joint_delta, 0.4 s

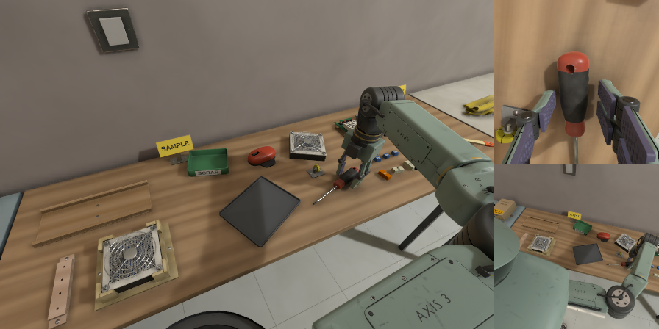R joints 94 99 -93 79 -80 88 59, 578 -484 32, 0 -1 -100, -96 -28 1, 48. Torso joints 607. Base. Head -20 44. Camera 233 -28 540, 68 -25 -70, -34 -94 0

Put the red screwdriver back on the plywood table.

R496541533476537544487532 B500500500
